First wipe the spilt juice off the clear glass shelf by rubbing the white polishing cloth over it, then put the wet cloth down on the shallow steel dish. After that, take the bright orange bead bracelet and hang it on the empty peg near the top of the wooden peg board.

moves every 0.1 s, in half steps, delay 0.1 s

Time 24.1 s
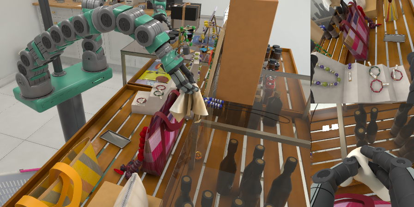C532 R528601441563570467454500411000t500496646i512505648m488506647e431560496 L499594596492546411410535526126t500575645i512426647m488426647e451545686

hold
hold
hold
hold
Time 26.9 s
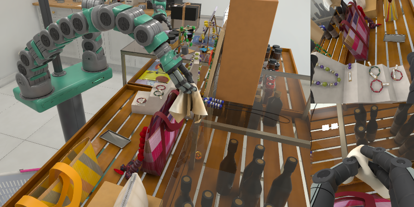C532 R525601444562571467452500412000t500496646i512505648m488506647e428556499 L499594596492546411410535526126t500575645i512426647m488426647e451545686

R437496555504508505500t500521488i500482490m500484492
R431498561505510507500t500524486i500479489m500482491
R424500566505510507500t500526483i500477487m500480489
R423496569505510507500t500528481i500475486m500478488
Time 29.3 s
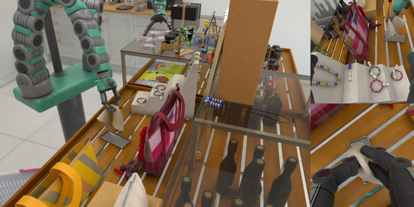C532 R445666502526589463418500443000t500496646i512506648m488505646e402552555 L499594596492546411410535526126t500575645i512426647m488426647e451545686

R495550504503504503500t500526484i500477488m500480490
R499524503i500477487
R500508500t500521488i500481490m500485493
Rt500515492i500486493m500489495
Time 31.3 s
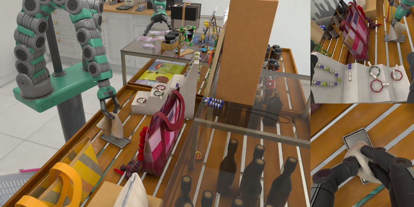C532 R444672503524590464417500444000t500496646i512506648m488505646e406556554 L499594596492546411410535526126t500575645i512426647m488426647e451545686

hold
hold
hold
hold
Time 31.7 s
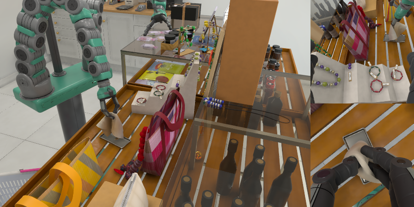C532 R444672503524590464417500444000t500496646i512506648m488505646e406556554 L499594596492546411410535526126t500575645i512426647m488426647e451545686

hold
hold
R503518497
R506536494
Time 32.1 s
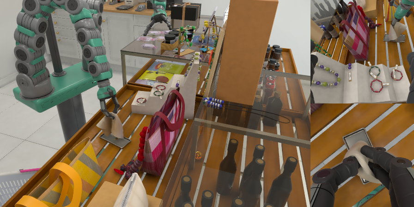C532 R445674502524590464417500444000t500496646i512506648m488505646e407557553 L499594596492546411410535526126t500575645i512426647m488426647e451545686

R508550493
R508558493
R505560496t500517491i500484492m500488494
R501560497t500520489i500482491m500486493
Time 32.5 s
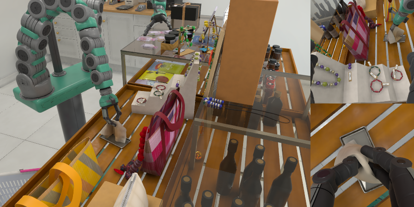C532 R446688501524590464417500444000t500496646i512506648m488505646e415566549 L499594596492546411410535526126t500575645i512426647m488426647e451545686

R498558501t500522487i500480490m500483492
R500556500t500523486i500479489
R498550501t500512492i500489493m500492495
R498536501t500491498i500508497m500509499
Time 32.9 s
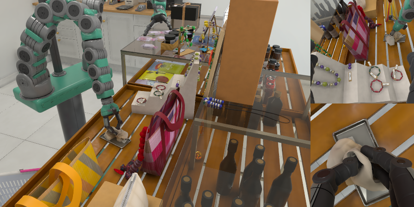C532 R446698501524590464417500444000t500496646i512506648m488505646e421576545 L499594596492546411410535526126t500575645i512426647m488426647e451545686

R500518500t500477500i500519499m500521501
Rt500474501i500523500m500523501
Rt500478501i500517501
Rt500486499i500508500m500507500
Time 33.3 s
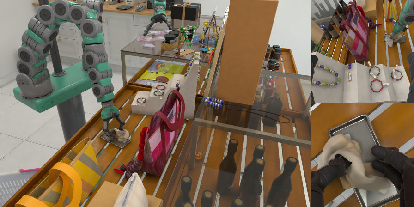C532 R446700501524590464417500444037t500472645i512526647m488526646e422578544 L499594596492546411410535526126t500575645i512426647m488426647e451545686

Rt500492499i500502500
hold
Rt500499500
Rt500501501
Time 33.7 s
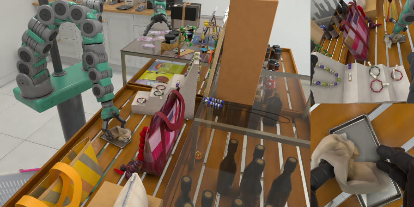C532 R446700501524590464417500444046t500465645i512528647m488528647e422578544 L499594596492546411410535526126t500575645i512426647m488426647e451545686

Rt500502501
Rt500503501
Rt500503501
Rt500501500i500503500m500502500
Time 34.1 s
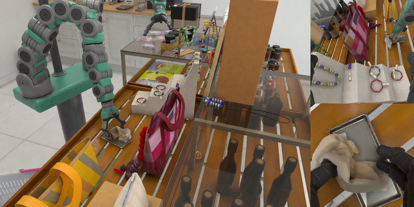C532 R446700501524590464417500444043t500468646i512528647m488528647e422578544 L499594596492546411410535526126t500575645i512426647m488426647e451545686

R500492500t500493500i500508500m500508500
R500476500t500486500i500513500m500513500
R500464500t500486500i500512500m500513500
R502460499t500498500i500503500m500503500
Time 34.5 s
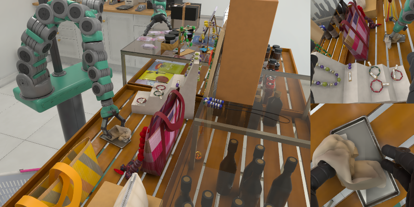C532 R446696501524590464417500444065t500457646i512539647m488539647e420574546 L499594596492546411410535526126t500575645i512426647m488426647e451545686

R502454499t500500499i500503500m500503500
R500446500t500496500i500507500m500507500
R500438500t500488500i500513500m500513500
R502432499t500484500i500517500m500516500
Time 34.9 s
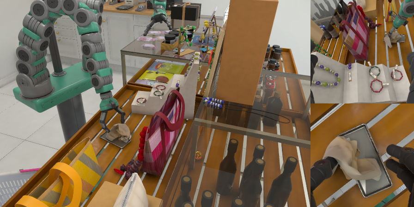C532 R446684501525590464417500444078t500452646i512547647m488547647e414565549 L499594596492546411410535526126t500575645i512426647m488426647e451545686

R500440500t500482500i500518500m500518500
R502456499t500482500i500518500m500517500
R502474499t500483500i500513500m500515500
Rt500491500i500510499m500510499
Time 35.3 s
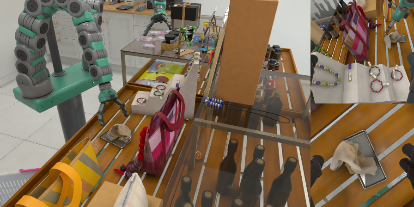C532 R446674501524590464417500444123t500429646i512569647m488569647e409558552 L499594596492546411410535526126t500575645i512426647m488426647e451545686

Rt500496499
Rm500502500
Rt500500499i500499500m500499500
R506508504t500506500i500493500m500493500
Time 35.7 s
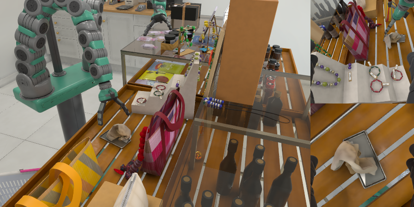C532 R446674501524590464417500444126t500426645i512573647m488574647e409558552 L499594596492546411410535526126t500575645i512426647m488426647e451545686

R512522510500496500500t500511500i500488500m500488500
R521540516503492501500t500512500i500489500m500489500
R527556520505490502500t500509500i500489500m500489500
R524562519503490503500t500507500i500489500m500489500
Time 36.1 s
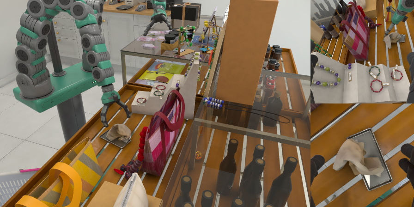C532 R451682504525591466420500440104t500439646i512560647m488559647e414563550 L499594596492546411410535526126t500575645i512426647m488426647e451545686

R520560514503492501500t500505500i500489500m500489500
R516554509502494499500t500506500i500490500m500490500
R510552505t500507500i500496500m500496500
R505544502t500508500i500497500m500497500
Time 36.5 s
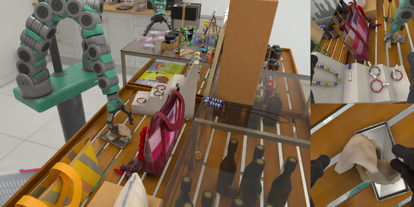C532 R455696506525591469423500437084t500447646i512548647m488548647e422573547 L499594596492546411410535526126t500575645i512426647m488426647e451545686

R504534501t500499500i500497500m500497500
R504524501t500509500i500488499m500488499
Rt500502500i500499500m500499500
R500502500t500507500i500496500m500496500
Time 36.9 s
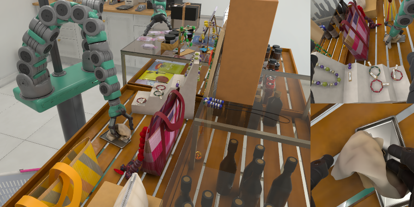C532 R455700506526591469423500437071t500453646i512541646m488541646e425577546 L499594596492546411410535526126t500575645i512426647m488426647e451545686

Rt500500499i500497500m500497500
Rt500503500i500495500m500495500
Rt500503500i500495500m500495500
Rt500505500i500495500m500495500
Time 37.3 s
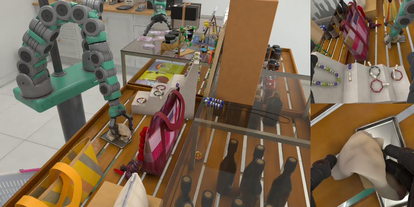C532 R455700506526591469423500437065t500455646i512538647m488538647e425577546 L499594596492546411410535526126t500575645i512426647m488426647e451545686

Rt500505500i500495500m500495500
Rt500505500i500495500m500495500
Rt500505500i500495500m500495500
Rt500505500i500495500m500495500
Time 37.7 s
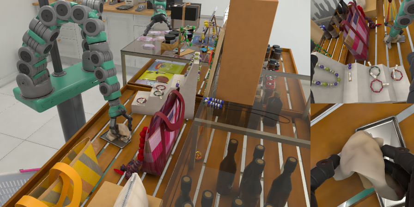C532 R455700506526591469423500437054t500461646i512532647m488532647e425577546 L499594596492546411410535526126t500575645i512426647m488426647e451545686

Rt500505500i500495500m500495500
Rt500505500i500495500m500495500
Rt500505500i500495500m500495500
Rt500505500i500495500m500495500
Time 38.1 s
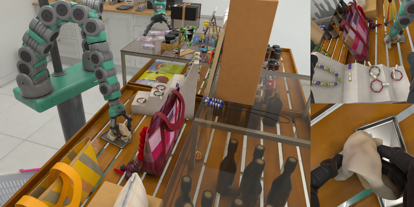C532 R455700506526591469423500437042t500467646i512526647m488527647e425577546 L499594596492546411410535526126t500575645i512426647m488426647e451545686

Rt500505500i500495500m500495500
Rt500506500i500495500m500495500
Rt500506500i500495500m500495500
Rt500506500i500495500m500494500
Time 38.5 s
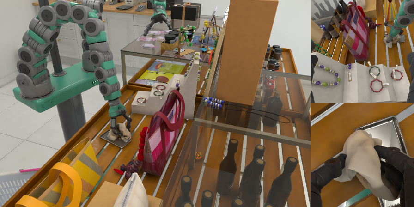C532 R455700506526591469423500437030t500474646i512521647m488521647e425577546 L499594596492546411410535526126t500575645i512426647m488426647e451545686

Rt500506500i500495500m500494500
Rt500506500i500495500m500494500
Rt500506500i500495500m500494500
Rt500506500i500495500m500494500
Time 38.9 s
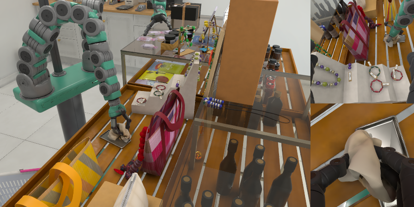C532 R455700506526591469423500437017t500481646i512515647m488515647e425577546 L499594596492546411410535526126t500575645i512426647m488426647e451545686

Rt500506500i500495500m500494500
Rt500506500i500494500m500494500
Rt500506500i500494500m500493500
Rt500506499i500494499m500493499
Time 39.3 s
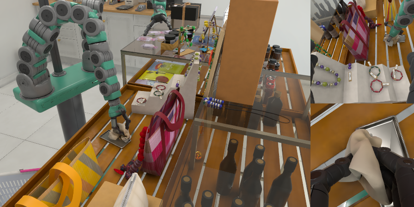C532 R455700506526591469423500437004t500488646i512509647m488508648e425577546 L499594596492546411410535526126t500575645i512426647m488426647e451545686

Rt500506499i500494499m500493499
Rt500506499i500494499m500493499
Rt500502499i500494500
Rt500503499i500496500m500497499
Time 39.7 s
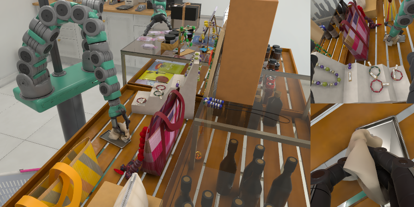C532 R455700506526591469423500437000t500488647i512505648m488504648e425577546 L499594596492546411410535526126t500575645i512426647m488426647e451545686

Rt500515493i500489495m500488494
Rt500526486i500482490m500480489
Rt500532480i500477486m500475485
hold
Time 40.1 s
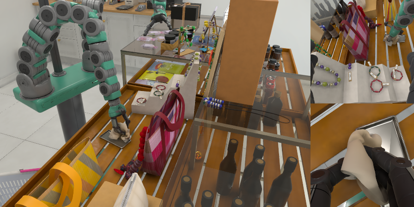C532 R455700506526591469423500437000t500490646i512504647m488503647e425577546 L499594596492546411410535526126t500575645i512426647m488426647e451545686

hold
hold
hold
hold
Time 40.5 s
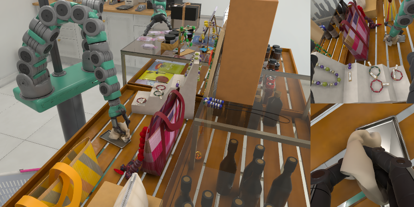C532 R455700506526591469423500437000t500490646i512504647m488503647e425577546 L499594596492546411410535526126t500575645i512426647m488426647e451545686

hold
hold
hold
hold
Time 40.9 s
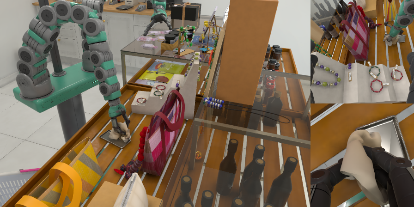C532 R455700506526591469423500437000t500490646i512504647m488503647e425577546 L499594596492546411410535526126t500575645i512426647m488426647e451545686

hold
hold
hold
hold
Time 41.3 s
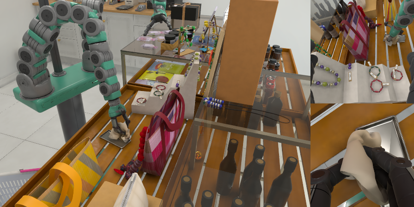C532 R455700506526591469423500437000t500490646i512504647m488503647e425577546 L499594596492546411410535526126t500575645i512426647m488426647e451545686

hold
hold
R494482496
R486466490
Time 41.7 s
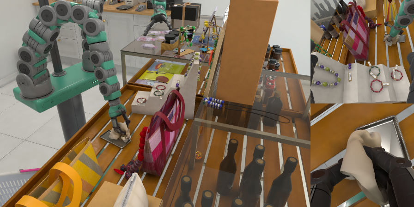C532 R455699506526591469423500437000t500490646i512504647m488503647e424576546 L499594596492546411410535526126t500575645i512426647m488426647e451545686

R475466484
R465478479
R463498475
R468516477
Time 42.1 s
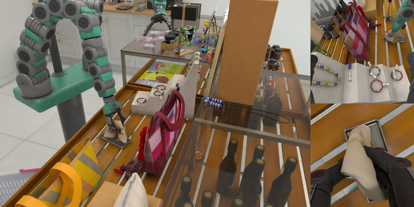C532 R447695501526591469423500437000t500490646i512504647m488503647e418571540 L499594596492546411410535526126t500575645i512426647m488426647e451545686

R481528488
R492532495t500530481i500479487m500477486
R497520499t500519489i500489493m500488492
Rt500497497i500509498m500509498
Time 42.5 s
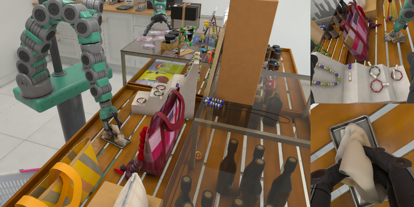C532 R445700500526591469423500437000t500491646i512504647m488503647e419575536 L499594596492546411410535526126t500575645i512426647m488426647e451545686

Rt500481500i500521500m500520500
Rt500478501i500525501m500525501
Rt500482501m500521501
Rt500493500i500509500m500510500
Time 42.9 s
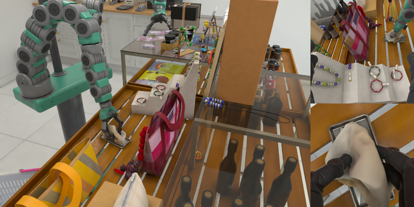C532 R445700500526591469423500437038t500471645i512527647m488526647e419575536 L499594596492546411410535526126t500575645i512426647m488426647e451545686

Ri500502500
R500498500t500498500i500503500m500503500
R498484501t500497500
R497466503t500498500
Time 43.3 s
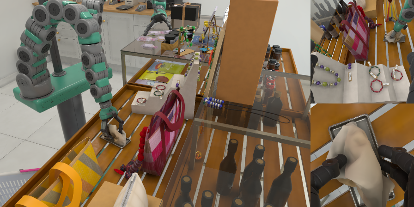C532 R445698500526591469423500437046t500468645i512531647m488531647e418574536 L499594596492546411410535526126t500575645i512426647m488426647e451545686

R497454503
R497448503t500497500i500503500m500503500
R496446501t500492500i500508500m500508500
R496442501t500487500i500513500m500513500
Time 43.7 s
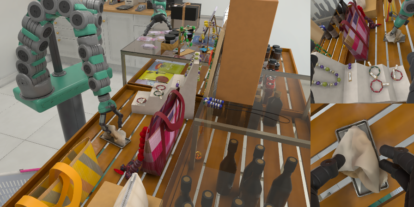C532 R444686501526591469423500437057t500462645i512536647m488536647e412565541 L499594596492546411410535526126t500575645i512426647m488426647e451545686

R500432500t500483500i500517500m500517500
R500432500t500486500i500514500m500514500
R502444499m500509500
R500462500
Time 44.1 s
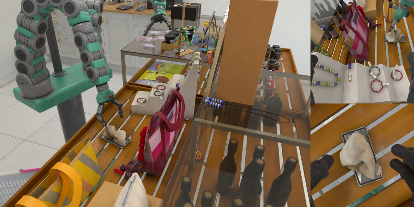C532 R444673501526591469423500437087t500447645i512551647m488551647e405555546 L499594596492546411410535526126t500575645i512426647m488426647e451545686

R500480500
Ri500501500
hold
hold
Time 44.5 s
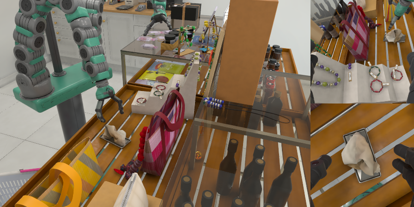C532 R444671501526591469423500437089t500446645i512552647m488552647e404553547 L499594596492546411410535526126t500575645i512426647m488426647e451545686

hold
Rt500496501i500504500m500504500
Rt500489502i500510501m500510501
Rt500484501i500513501m500517500
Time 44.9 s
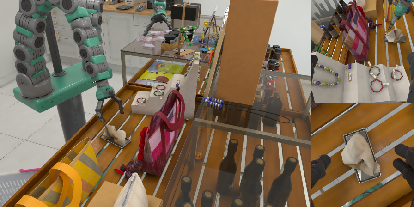C532 R444671501526591469423500437104t500438647i512560648m488560648e404553547 L499594596492546411410535526126t500575645i512426647m488426647e451545686

Rt500485499i500513500m500513500
Rt500492499i500512499m500511499
Rt500494499
Rt500497499
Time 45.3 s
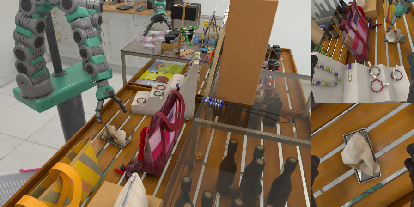C532 R444671501526591469423500437126t500427646i512573647m488573647e404553547 L499594596492546411410535526126t500575645i512426647m488426647e451545686

hold
R502498499t500503500i500497500m500497500
R515484499499498496500t500509500i500491500m500491500
R528464496495496491500t500512500i500488500m500488500
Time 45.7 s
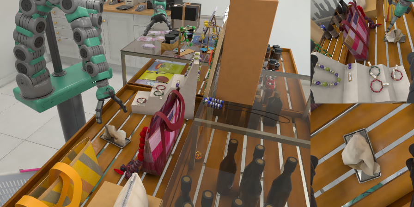C532 R445670501527591468423501436123t500429646i512570647m488570647e403553547 L499594596492546411410535526126t500575645i512426647m488426647e451545686

R545442494492496484500t500511500i500489500m500489500
R557428492491494480500t500508500i500489500m500489500
R563420492490492478500t500506500i500489500m500489500
R565420491490492478500t500505500i500489500m500489500
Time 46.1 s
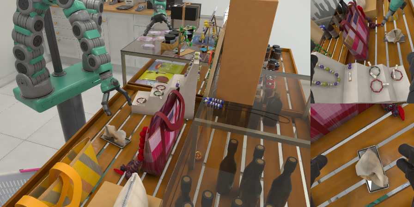C532 R459652499542583464427507432094t500442646i512553647m488553647e399547550 L499594596492546411410535526126t500575645i512426647m488426647e451545686

R565420491490492478500t500505500i500489500m500489500
R567420492489492476500t500507499i500489495m500489495
R570420494489492476500t500508500i500491493m500491493
R571420495489492476500t500509499
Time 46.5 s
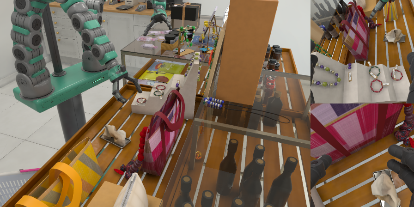C532 R472637497555573461432513428074t500449646i512541643m488541643e396542551 L499594596492546411410535526126t500575645i512426647m488426647e451545686

R571424497489492476500t500509495
R574426499489492474500t500503497m500499499
R577426502489492474500t500506501i500494499m500494499
R578430504489490474500t500501499i500499500m500500499
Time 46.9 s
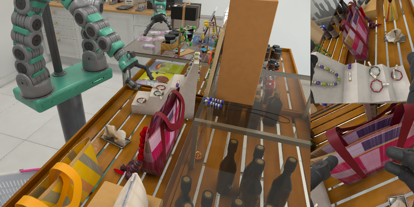C532 R491617497571557459440518422061t500458644i512537640m488536640e398540551 L499594596492546411410535526126t500575645i512426647m488426647e451545686

R579434505488490473500t500505499i500498500m500498500
R580436505487490471500t500511496i500495499m500495499e524508491
R584438508488490473500t500500497i500502500m500502501e531514493
R586438509487490471500e536514487
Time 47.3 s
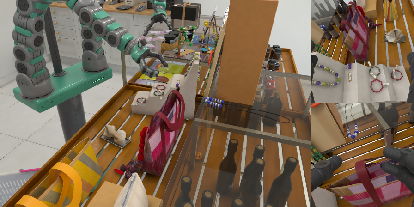C532 R507605498582541460449522417052t500465640i512535639m488535639e403541549 L499594596492546411410535526126t500575645i512426647m488426647e451545686

R585442512487492471500e539518486
R585444512488492473500m500502500e544522486
R583448512489490474500e548526487
R579450512489490474500e546526485
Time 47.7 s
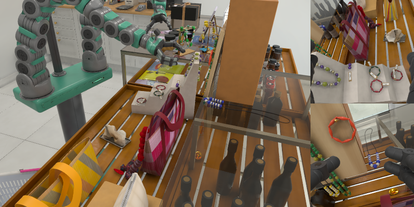C532 R526591501591521463459523412062t500460639i512538640m488539640e412545547 L499594596492546411410535526126t500575645i512426647m488426647e451545686

R561464510491494480500e538524486
R541476506493496486500e528518490
R520488501
R506498500499498496500
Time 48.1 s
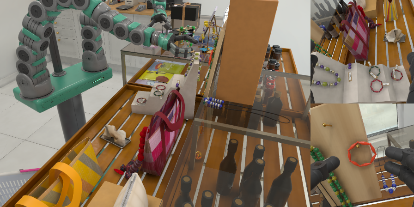C532 R536585502593509465464522409062t500460639i512538640m488539640e418548545 L499594596492546411410535526126t500575645i512426647m488426647e451545686

hold
hold
hold
hold
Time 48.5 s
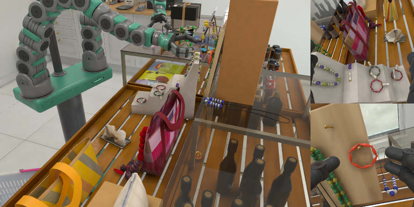C532 R536585502594509466465522409062t500460639i512538640m488539640e418548544 L499594596492546411410535526126t500575645i512426647m488426647e451545686

R500502500
hold
R500502500
hold
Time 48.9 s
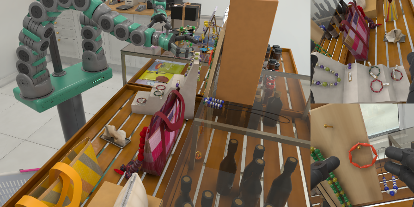C532 R536585502594509466465522409062t500460639i512538640m488539640e418548544 L499594596492546411410535526126t500575645i512426647m488426647e451545686

hold
hold
R506508494t500504495i500495493m500495493
R513516484t500511490i500489490m500489490
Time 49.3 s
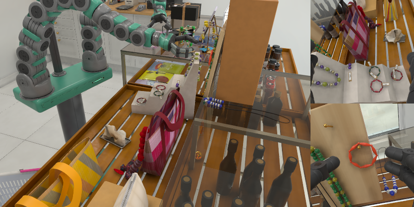C532 R537586501594509466465522409055t500463637i512535636m488535636e419549544 L499594596492546411410535526126t500575645i512426647m488426647e451545686

R517520481501502497500t500511491i500489492m500489492
R515522482i500490497m500490497
R515520484t500503498i500494499m500494499
R517516483499500498500t500502500i500495500m500495500
